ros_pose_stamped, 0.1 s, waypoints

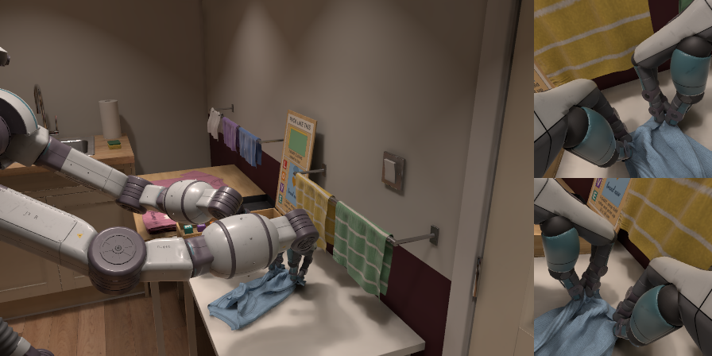R 926 -46 854, -13 16 -98, 59 81 5, 0, tips 22 47 154, 30 64 155, 6 62 153. L 873 25 854, 14 -15 -98, -90 -43 -7, 0, tips 21 -48 154, 28 -65 156, 6 -63 155. Base. Camera 693 -1214 1543, 12 94 -31, 99 -13 -1
right_pose: {position: {x: 0.9263, y: -0.0455, z: 0.8542}, orientation: {x: -0.305, y: -0.947, z: -0.056, w: 0.089}}
right_gripper: {position: 0.0000}
right_thumb: {thumb_x: 0.0217, thumb_y: 0.0474, thumb_z: 0.1541}
right_index: {index_x: 0.0302, index_y: 0.0644, index_z: 0.1555}
right_middle: {middle_x: 0.0064, middle_y: 0.0618, middle_z: 0.1534}
left_pose: {position: {x: 0.8734, y: 0.0254, z: 0.8537}, orientation: {x: 0.839, y: -0.534, z: 0.102, w: 0.026}}
left_gripper: {position: 0.0000}
left_thumb: {thumb_x: 0.0207, thumb_y: -0.0475, thumb_z: 0.1542}
left_index: {index_x: 0.0280, index_y: -0.0654, index_z: 0.1555}
left_middle: {middle_x: 0.0059, middle_y: -0.0632, middle_z: 0.1548}
base: {forward: 0.0000, left: 0.0000, turn_left: 0.000}

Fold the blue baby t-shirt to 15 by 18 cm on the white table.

right_pose: {position: {x: 0.9038, y: -0.0627, z: 0.8842}, orientation: {x: -0.298, y: -0.949, z: -0.055, w: 0.089}}
right_thumb: {thumb_x: 0.0248, thumb_y: 0.0791, thumb_z: 0.1405}
right_index: {index_x: 0.0284, index_y: 0.0418, index_z: 0.1456}
right_middle: {middle_x: 0.0068, middle_y: 0.0558, middle_z: 0.1504}
left_pose: {position: {x: 0.8510, y: 0.0082, z: 0.8837}, orientation: {x: 0.836, y: -0.539, z: 0.096, w: 0.027}}
left_gripper: {position: 0.0005}
left_thumb: {thumb_x: 0.0249, thumb_y: -0.0796, thumb_z: 0.1414}
left_index: {index_x: 0.0287, index_y: -0.0432, index_z: 0.1466}
left_middle: {middle_x: 0.0066, middle_y: -0.0540, middle_z: 0.1498}
base: {forward: 0.0001, left: 0.0002, turn_left: 0.000}
